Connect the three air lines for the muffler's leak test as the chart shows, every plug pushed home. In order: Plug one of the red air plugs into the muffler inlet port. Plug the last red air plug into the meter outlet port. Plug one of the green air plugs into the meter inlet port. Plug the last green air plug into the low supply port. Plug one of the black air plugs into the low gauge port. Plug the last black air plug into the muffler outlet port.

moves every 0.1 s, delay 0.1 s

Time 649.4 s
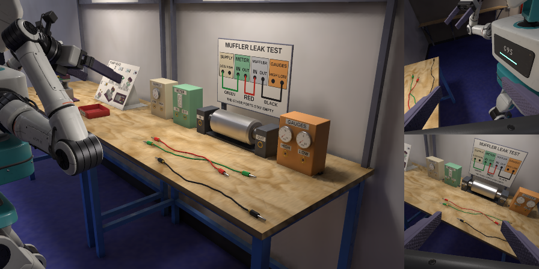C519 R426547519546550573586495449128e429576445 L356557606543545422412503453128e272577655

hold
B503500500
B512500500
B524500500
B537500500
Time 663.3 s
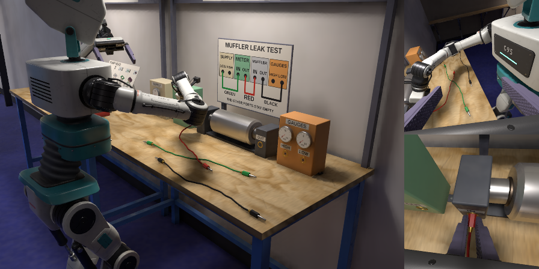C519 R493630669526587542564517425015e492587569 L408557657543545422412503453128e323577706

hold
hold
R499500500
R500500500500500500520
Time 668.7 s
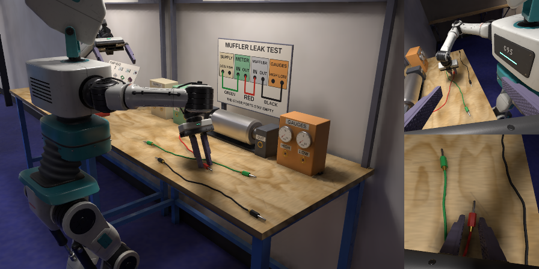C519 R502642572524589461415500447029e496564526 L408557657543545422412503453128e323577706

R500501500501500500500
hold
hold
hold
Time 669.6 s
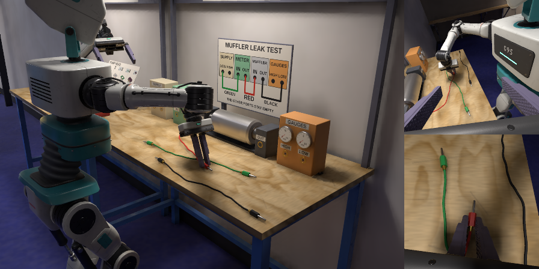C519 R502641573524589462415500447015e496564526 L408557657543546422412503453128e323577706

R490468527502490500500
R489470532502485500500
R487476537503483500500
R485484540503482499500
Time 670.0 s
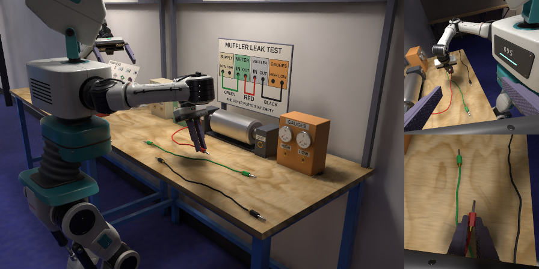C519 R498628584529590468424502435015e497558534 L408557657543545422412503453128e324578706

R484491543504482499500
R484496544504482500500
R484499544504482500500
R483500544504482500500e497496531
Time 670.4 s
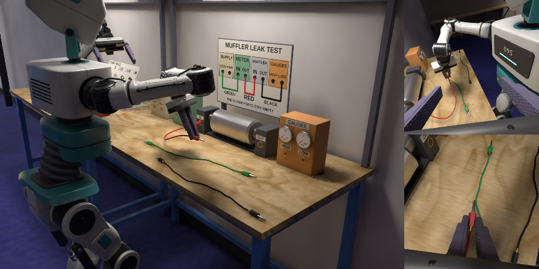C519 R491623602537591481444506417015e497554547 L408557657543546422412503453128e324578706

R483500545504481500500e496495529
R483500545504481499500e494497530
R482500544504482499500e494499527
R482499545504482500500e493499526
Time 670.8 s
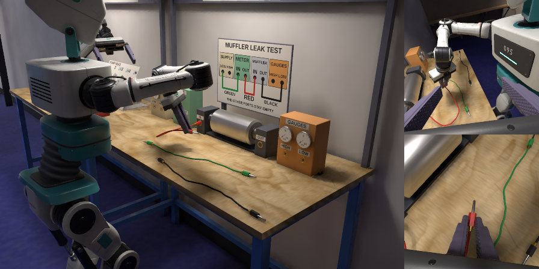C519 R483623622541591497469510406015e496553561 L408557657543546422412503453128e323577706

R482499545504482500500
R482499544504482500500
R482499544504481500500
R482500544504481499500
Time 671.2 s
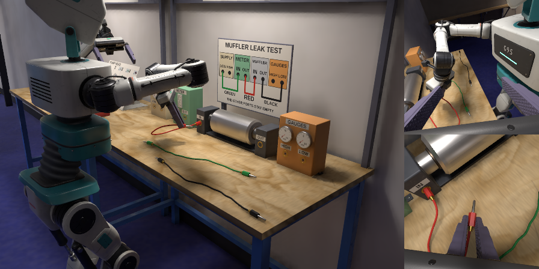C519 R475623641540591512495515401015e492553572 L408557657543546422412503453128e323577706

R481500545504482499500
R481499545504482500500
R482499544504482500500e490502518
R485503544505482500500e490503517
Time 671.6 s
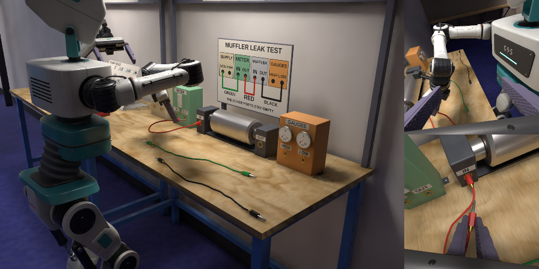C519 R467623660535590527523520405015e488554582 L408557657543546422412503453128e323577706

R489506544505482500500
R497511538504481500500
R505514531504482499500
R509515520504485499500
